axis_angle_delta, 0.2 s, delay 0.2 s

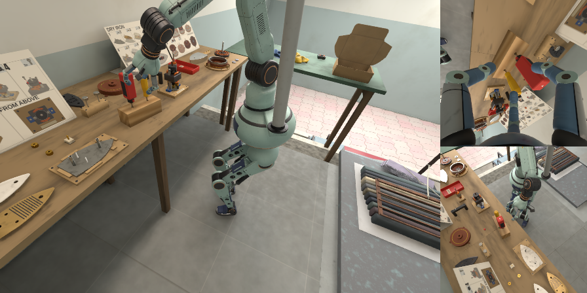R 464 188 1037, 40 -28 -87, 74 -47 49, 69, tips 0 -43 146, 37 22 147, -37 22 147. Base. Camera 193 950 1412, -7 -75 -66, -99 0 10

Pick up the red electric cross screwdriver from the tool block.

position: 4.1 -2.5 5.9; rotation: 0.22 0.74 0.64 23.6; gripper: 6.8; thumb: 0.0 0.1 0.0; index: 0.0 -0.1 0.0; middle: 0.0 -0.1 0.0
base: 0.0 0.0 0.0
